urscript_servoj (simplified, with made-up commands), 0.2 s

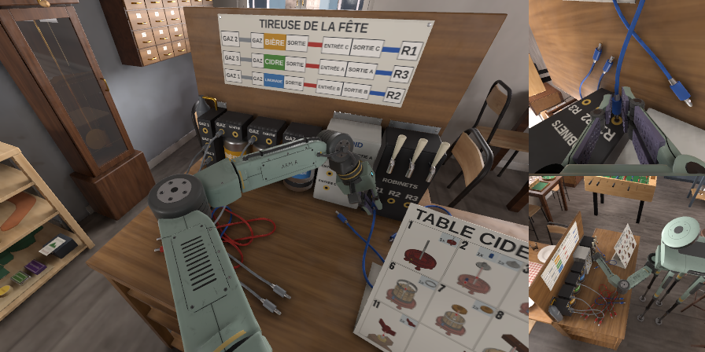R joints -58 92 85 102 -110 -60 -44, 779 -83 86, 21 -58 -79, 0 81 -59, 15. Torso joints 602. Base. Camera 235 33 562, 72 30 -63, 38 -92 0
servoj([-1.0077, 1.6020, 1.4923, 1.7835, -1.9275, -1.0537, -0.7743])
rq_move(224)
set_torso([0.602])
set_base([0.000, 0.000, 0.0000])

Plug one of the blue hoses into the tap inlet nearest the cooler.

servoj([-1.0084, 1.6019, 1.4912, 1.7832, -1.9284, -1.0540, -0.7738])
rq_move(255)
set_base([0.000, 0.000, -0.0001])
